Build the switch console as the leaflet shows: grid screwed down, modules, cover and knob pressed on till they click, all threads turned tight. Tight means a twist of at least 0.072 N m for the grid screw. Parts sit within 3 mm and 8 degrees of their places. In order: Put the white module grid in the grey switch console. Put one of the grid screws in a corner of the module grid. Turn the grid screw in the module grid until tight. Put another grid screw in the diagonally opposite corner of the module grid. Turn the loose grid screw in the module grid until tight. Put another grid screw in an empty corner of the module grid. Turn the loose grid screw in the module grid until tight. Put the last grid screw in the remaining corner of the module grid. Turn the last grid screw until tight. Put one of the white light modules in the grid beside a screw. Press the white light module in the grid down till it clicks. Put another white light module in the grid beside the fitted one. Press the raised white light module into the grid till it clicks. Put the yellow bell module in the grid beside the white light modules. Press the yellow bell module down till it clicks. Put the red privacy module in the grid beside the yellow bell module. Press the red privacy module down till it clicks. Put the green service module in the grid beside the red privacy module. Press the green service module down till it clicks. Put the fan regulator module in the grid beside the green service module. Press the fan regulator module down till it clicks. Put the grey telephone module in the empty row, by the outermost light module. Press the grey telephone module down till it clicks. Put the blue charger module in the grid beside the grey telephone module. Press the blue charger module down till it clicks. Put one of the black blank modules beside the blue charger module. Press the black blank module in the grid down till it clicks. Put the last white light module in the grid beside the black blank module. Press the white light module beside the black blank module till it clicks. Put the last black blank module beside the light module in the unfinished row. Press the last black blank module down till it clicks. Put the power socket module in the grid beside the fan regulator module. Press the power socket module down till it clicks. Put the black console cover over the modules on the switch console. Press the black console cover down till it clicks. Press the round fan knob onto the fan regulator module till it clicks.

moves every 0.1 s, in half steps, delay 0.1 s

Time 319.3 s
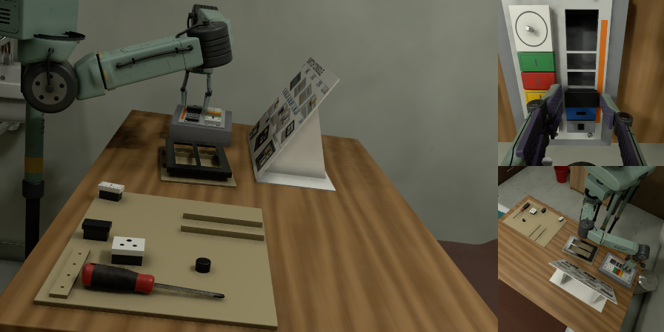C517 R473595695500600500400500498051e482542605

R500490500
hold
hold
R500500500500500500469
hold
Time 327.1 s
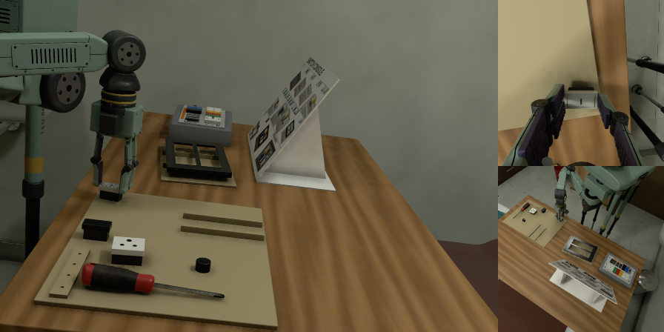C517 R447604529500600500401500517044e365554492

R504436507
R513420519
R533422546e561428498
R552436577501496502500e592414496
R558460601e619426495
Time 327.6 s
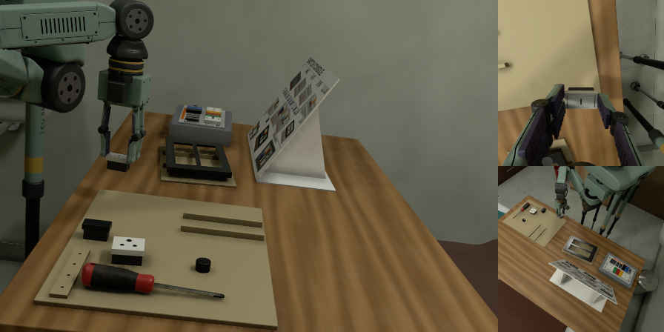C517 R451586536500600499401500516044e377538492

R555480610502496499500e640460490
R549494618502496499500e659484490
R543500625502494499500e672494502
R535502627e676502520
R530500625501496497500e671506536
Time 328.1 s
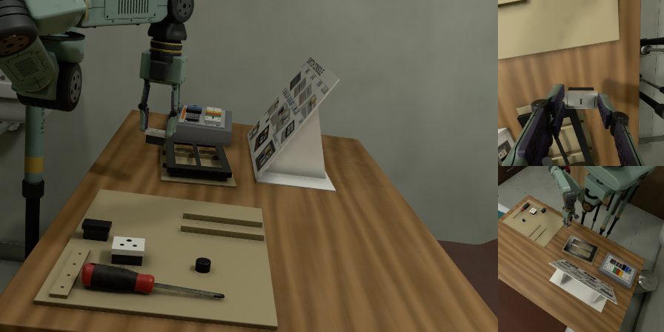C517 R464582566499600499401499512044e419532493

R527500628501496497500e672508557
R523500628502494499500e661510574
R518500627e647512589
R516502628502496499500e634514600
R515502628502496499500e615506613
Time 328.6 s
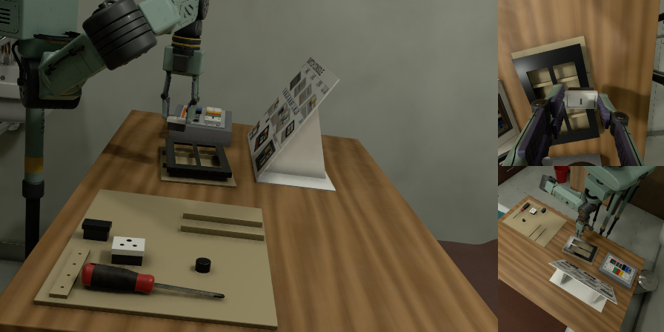C517 R470582599500600499400500508044e460533514

R511502631502494499500e603508621
R509500630e588510626
R507500631504496499500e566502625
R506500629504496499500e550500627
R504500630501496497500e547516632
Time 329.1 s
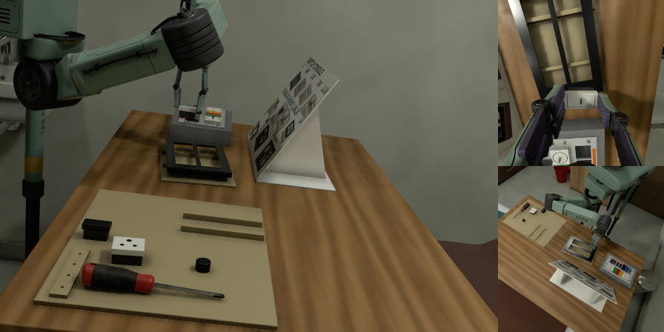C517 R473582633499600499400499504044e481534547

R503502630501496497500e535514634
R501504633502494499500
R500504629
R499504627502496499500
R499510614501496497500
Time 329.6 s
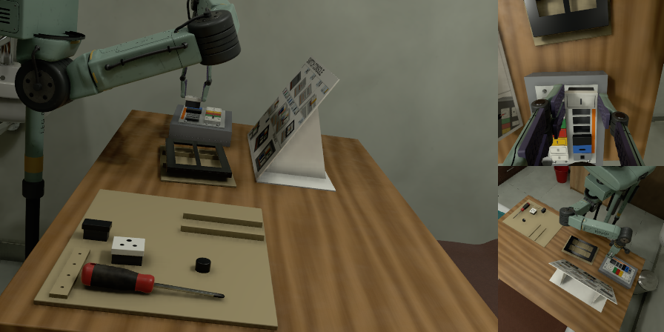C517 R473582667499600499400499500044e485535582

R500516597503496497500
R499522577
R501528557
R500530532
R502526512
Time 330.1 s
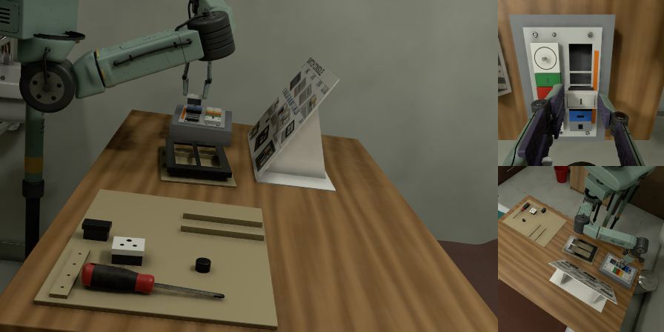C517 R473587688500600499400500498044e483538599

R503516503
hold
hold
hold
R499510498
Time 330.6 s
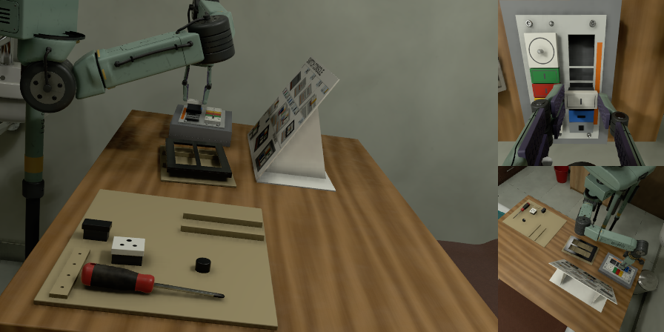C517 R473590688500600500400500498044e483539599

R499518498
R501520497
R500516500
R500514500
R500514500
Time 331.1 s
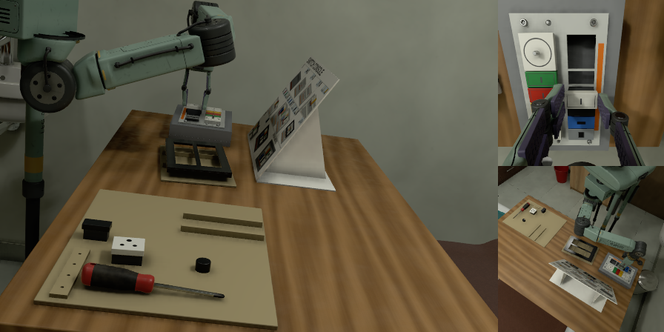C517 R473594688500600500400500498044e484541599

R500514500
R500514500
R500512500
hold
hold
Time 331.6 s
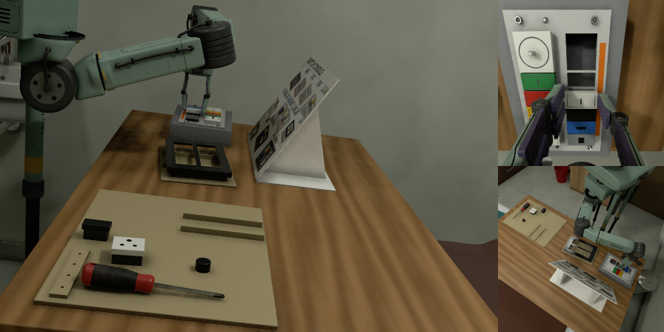C517 R473596688500600500400500498044e484542599

R500502500500500500510
R500502500500500500507
hold
hold
R500498500
